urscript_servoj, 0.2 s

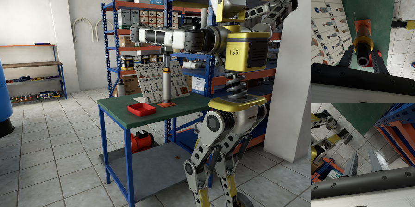R joints 15 131 -3 135 -48 67 -27, 275 -290 339, 6 10 -99, 85 -53 0, 28. L joints 98 30 -89 98 -83 93 -41, 441 96 274, 0 0 -100, -95 32 0, 44. Torso joints 432. Base. Camera -664 843 426, 82 -49 -30, -52 -86 -2
servoj([0.2595, 2.2939, -0.0505, 2.3615, -0.8294, 1.1639, -0.4635]) # right
rq_move(190) # right
servoj([1.7081, 0.5275, -1.5621, 1.7114, -1.4460, 1.6312, -0.7075]) # left
rq_move(153) # left
set_torso([0.432])
set_base([0.000, 0.000, 0.0000])

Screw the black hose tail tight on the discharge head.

servoj([0.2587, 2.2940, -0.0510, 2.3619, -0.8306, 1.1627, -0.4637]) # right
servoj([1.7158, 0.5273, -1.5721, 1.7081, -1.4362, 1.6250, -0.1977]) # left
